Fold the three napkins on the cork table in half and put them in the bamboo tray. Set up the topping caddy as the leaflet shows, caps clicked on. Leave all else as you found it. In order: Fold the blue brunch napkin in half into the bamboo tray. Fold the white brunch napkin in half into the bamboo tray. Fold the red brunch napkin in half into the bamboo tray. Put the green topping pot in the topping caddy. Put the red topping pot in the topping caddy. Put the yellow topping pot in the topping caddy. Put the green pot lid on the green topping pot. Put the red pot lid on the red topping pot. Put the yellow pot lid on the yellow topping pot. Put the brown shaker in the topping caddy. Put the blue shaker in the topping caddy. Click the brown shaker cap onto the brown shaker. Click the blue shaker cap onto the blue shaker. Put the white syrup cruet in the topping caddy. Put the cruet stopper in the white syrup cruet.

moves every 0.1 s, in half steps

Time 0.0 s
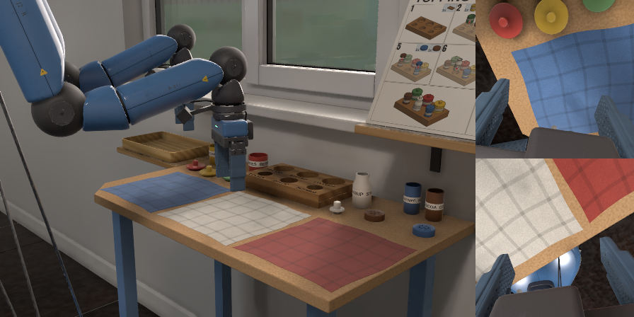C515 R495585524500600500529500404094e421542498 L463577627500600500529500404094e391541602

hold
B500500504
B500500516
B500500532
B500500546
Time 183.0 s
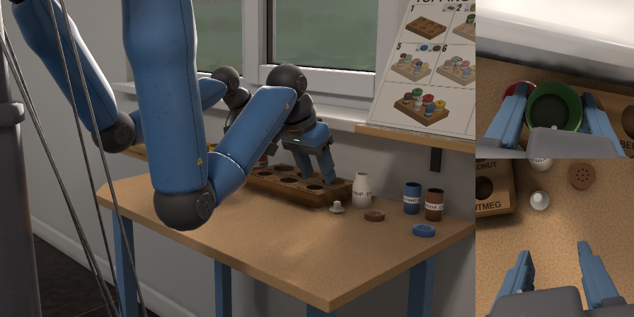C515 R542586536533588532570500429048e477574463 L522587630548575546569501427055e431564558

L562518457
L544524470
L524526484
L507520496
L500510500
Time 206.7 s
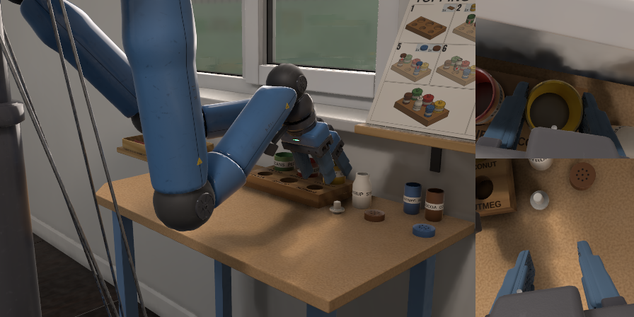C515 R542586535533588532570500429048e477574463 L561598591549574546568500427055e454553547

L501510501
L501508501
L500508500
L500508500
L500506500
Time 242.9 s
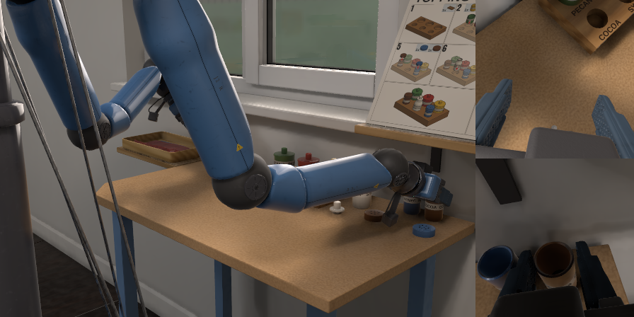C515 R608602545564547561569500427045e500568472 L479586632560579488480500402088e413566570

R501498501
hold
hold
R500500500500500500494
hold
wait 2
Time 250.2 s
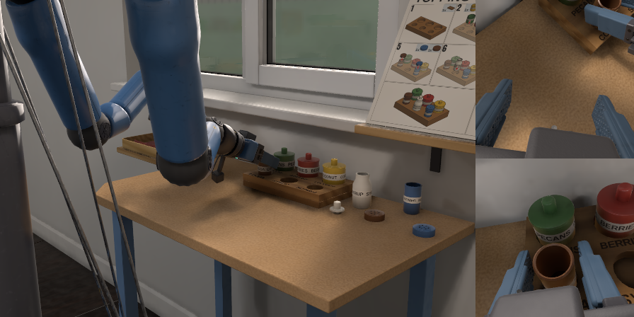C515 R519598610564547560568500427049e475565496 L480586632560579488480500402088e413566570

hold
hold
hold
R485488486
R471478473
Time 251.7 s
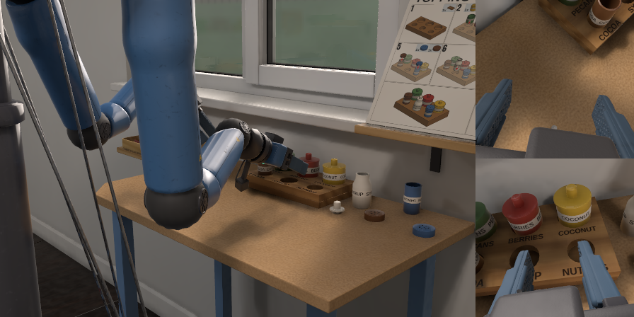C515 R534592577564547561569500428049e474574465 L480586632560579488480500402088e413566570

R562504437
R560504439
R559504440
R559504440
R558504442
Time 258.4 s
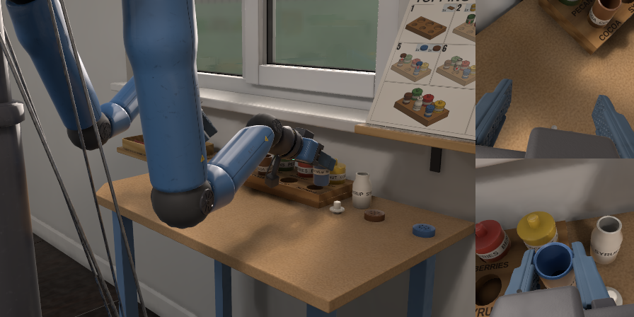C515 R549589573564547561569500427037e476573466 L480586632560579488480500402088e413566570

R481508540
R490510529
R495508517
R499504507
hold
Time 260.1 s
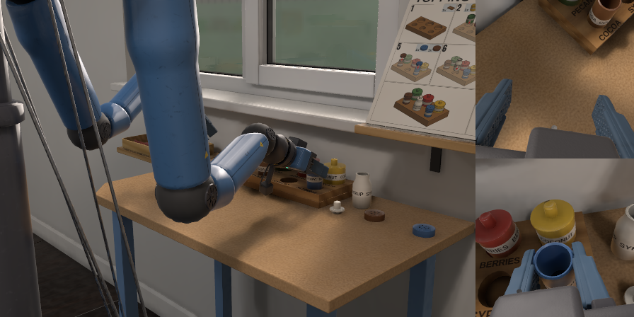C515 R547595579564547561569500428037e477573470 L480586632560579488480500402088e413566570

R500510500
R500510500
R500510500
hold
R499506499
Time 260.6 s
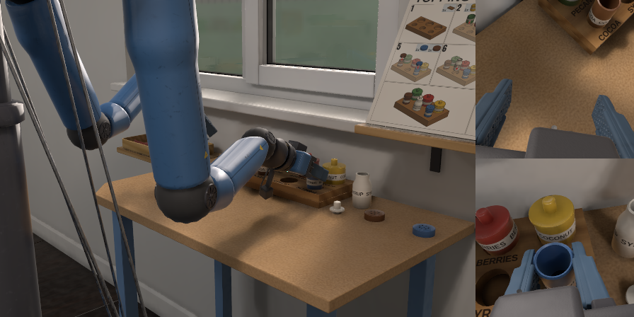C515 R547597579564546561569500427037e477573470 L479586632560579488480500402088e413566570

hold
hold
R500504500
R500502500499500501515 L500500500
R500500500
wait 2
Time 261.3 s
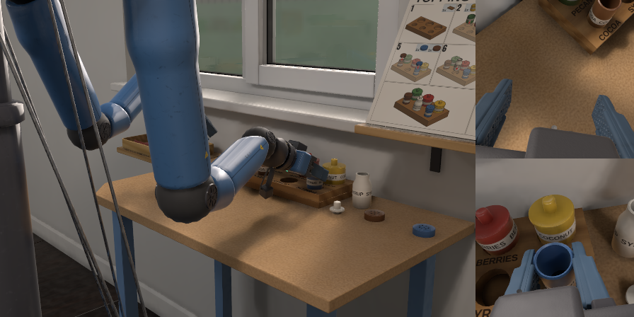C515 R547597579564547561569500428037e477573470 L480586632560579488480500402088e413566570

hold
hold
hold
hold
R485488486
R471476470
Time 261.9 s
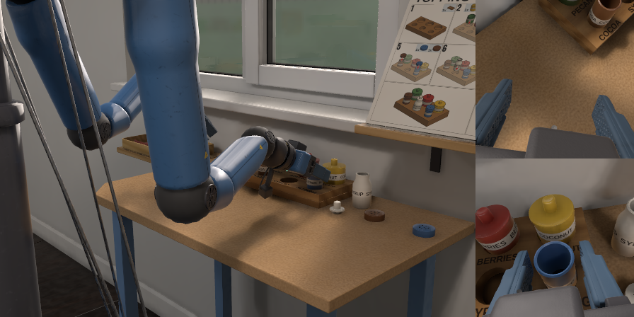C515 R547597578564547561569500427052e477573468 L480586632560579488480500402088e413566570

R466474460
R472480451499502504503
R501496435489502512500
R532508420481500520505
R550514418479500522500
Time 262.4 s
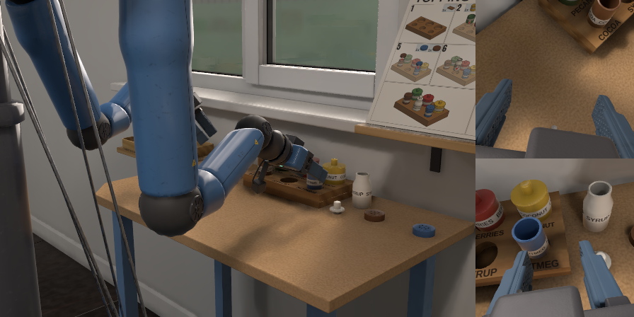C515 R543593564561554557568500427052e472574458 L479586632560579488480500402088e413566570

R559516426482500519507
R560518430484500517500
R562520435485500516500
R558524445486500515500
R554528460486500512500
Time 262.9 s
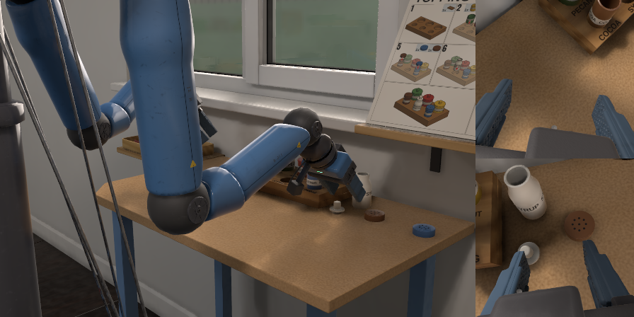C515 R560599543548574547569501428059e476574461 L480586632560579488480500402088e413566570

R550526482490502507500
R542520499495502506500
R521512504
hold
R500498500
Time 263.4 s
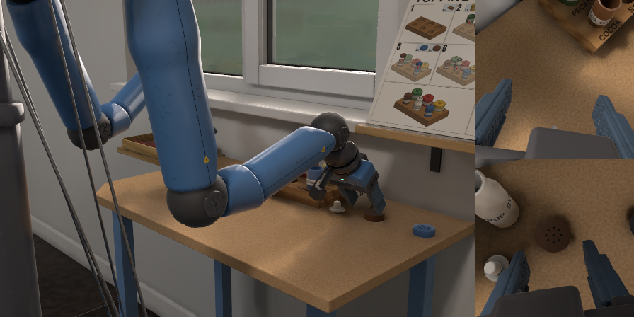C515 R569604541545578543569501427059e482573465 L480586632560579488480500402088e413566570

hold
hold
hold
R509506508
R517512516499500501500
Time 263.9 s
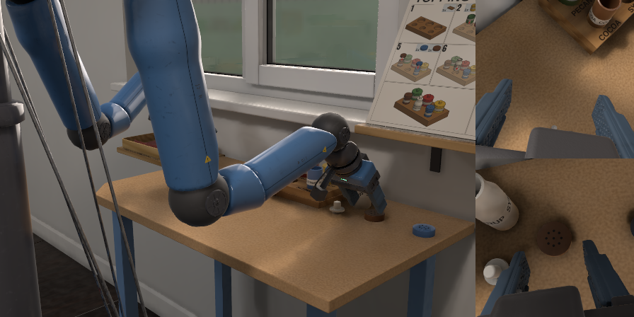C515 R570605542545578543569501427059e483573466 L480586632560579488480500402088e413566570

R523518525
R526522528499500499497
R523524522
R516520515500500500500
R509514508
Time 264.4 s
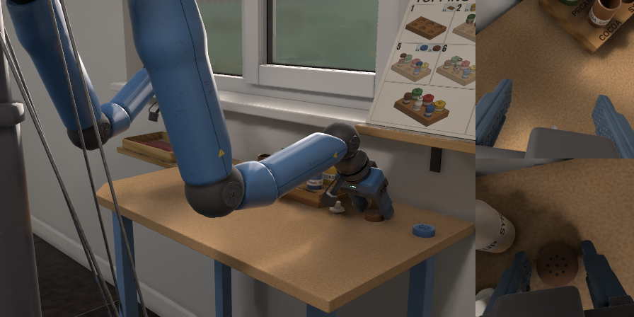C515 R576610548545579542569500427056e489571471 L480586632560579488480500402088e413566570

R503510503
hold
R500500500
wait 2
R500500500500500500460
R500500500500500500460
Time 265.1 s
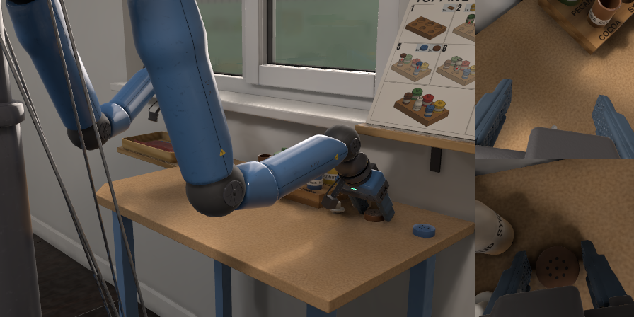C515 R576612548545579542569500427053e489571472 L480586632560579488480500402088e413566570

R500500500500500500460
R500500500500500500460
R500500500500500500490
R500500500500500500490
R500500500500500500490
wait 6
R496490496
R488482489
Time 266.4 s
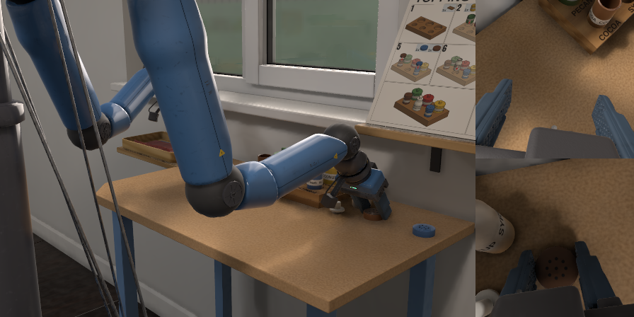C515 R576610547545579542569500427044e489571471 L480586632560579488480500402088e413566570

R468470478
R451460470
R443458479
R442460495
R440462517
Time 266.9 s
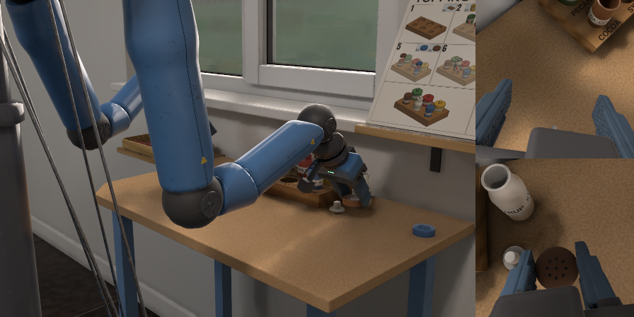C515 R562600543545579542568500427044e480573465 L479586632560579488480500402088e413566570

R437462537
R436466550
R435468557
R437472558
R442476561
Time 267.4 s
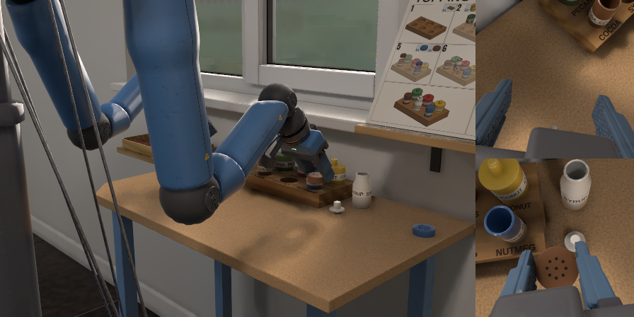C515 R544591558545579542568500427044e479573468 L480586632560579488480500402088e413566570

R448478564
R450480565
R451482569
R453484571
R455490571
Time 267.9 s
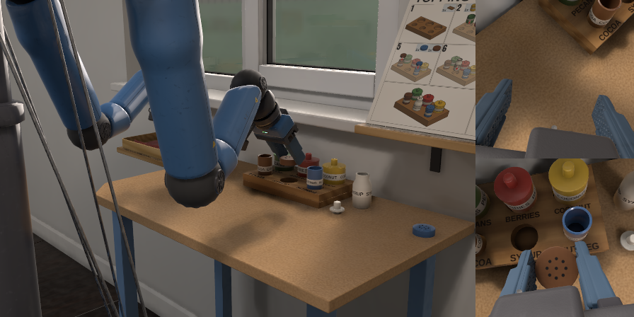C515 R530586577545579542568500427044e480570481 L480586632560579488480500402088e413566570

R458494571
R461496576
R466498583
R470498584
R477498580
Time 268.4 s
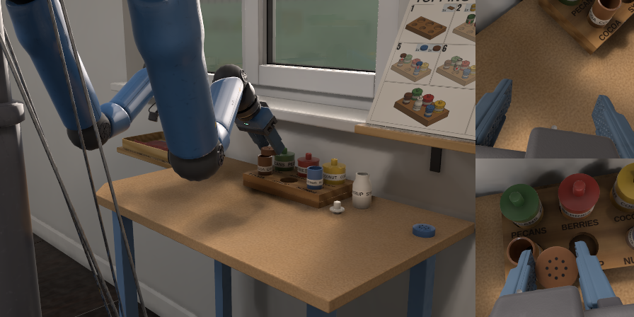C515 R521586597545579542568499427044e480564498 L480586632560579488480500402088e413566570

R484502567
R489504550
R495506531
R499508518
R500504508
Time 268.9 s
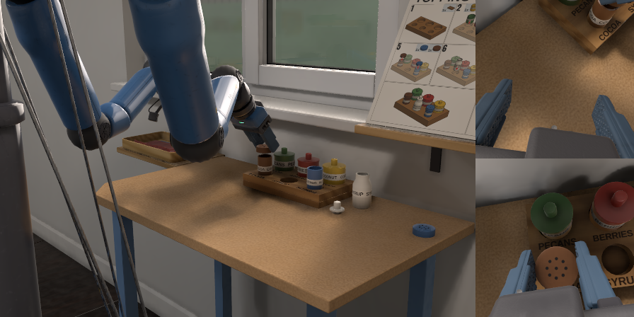C515 R519588610545579542568500427044e480557508 L480586632560579488480500402088e413566570

hold
hold
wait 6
R499502499
R499504499
R500508500
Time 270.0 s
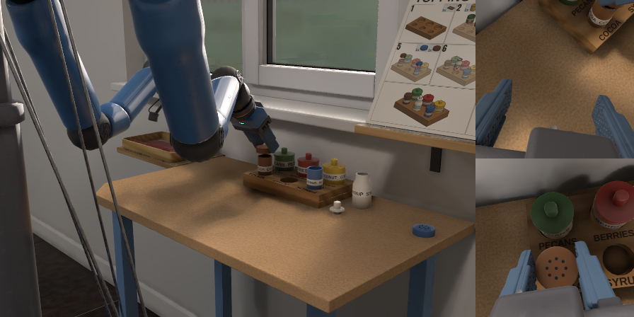C515 R519588610545579542569500427044e480557508 L480586632560579488480500402088e413566570

R500508500
R500508500
R499508499
R499510499
R500508500
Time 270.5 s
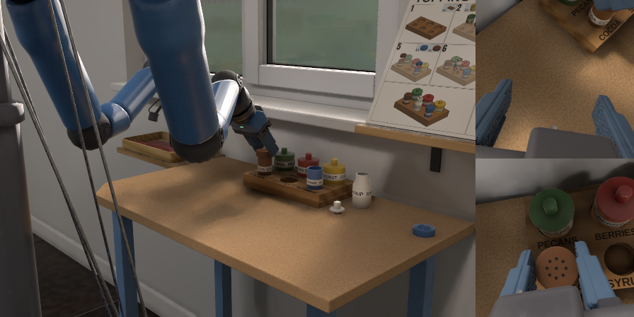C515 R519591610545579542569500427044e480558508 L480586632560579488480500402088e413566570

R500508500
R500510500
R499514499
R499518499
R500500500499500501500
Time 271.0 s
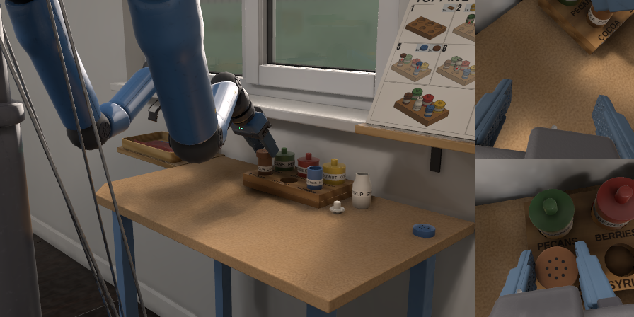C515 R519591610546578543568500427044e480558507 L479586631560579488480500402088e413566570

hold
hold
hold
hold
hold
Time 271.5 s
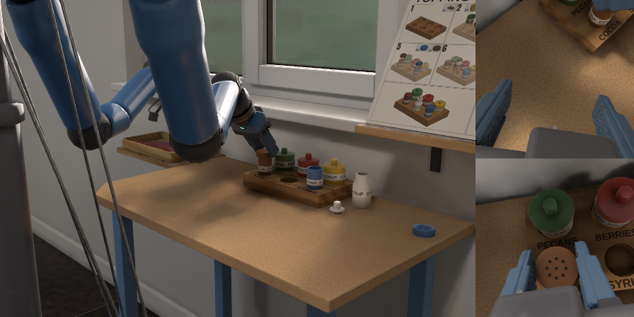C515 R519591610545579542568500427044e480558508 L480586632560579488480500402088e413566570

hold
R500502500
R500504500500498503500
R499506499
R499508499
R500510500
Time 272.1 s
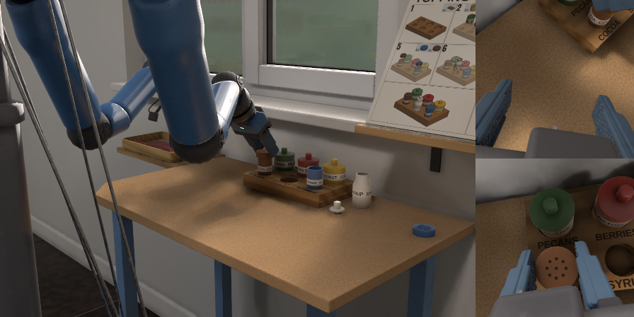C515 R519591610544579543569500428044e480558507 L480586632560579488480500402088e413566570

R500512500
R500514500
R499516499499500501500
R499518499
R499520499
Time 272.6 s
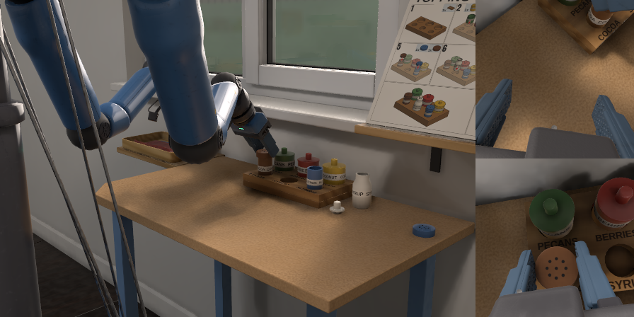C515 R519591610546578543569500428044e480558507 L479586631560579488480500402088e413566570

R499522499
R499524499
R499526499
hold
R500528500
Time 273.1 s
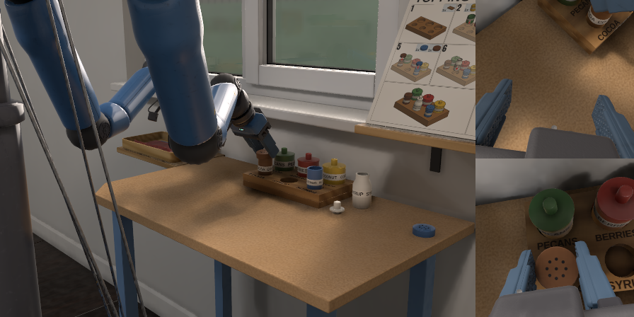C515 R519591610546577543569500428044e479558507 L479586631560579488480500402088e413566570

R500528500
R499526499
R500520500
hold
R501522499
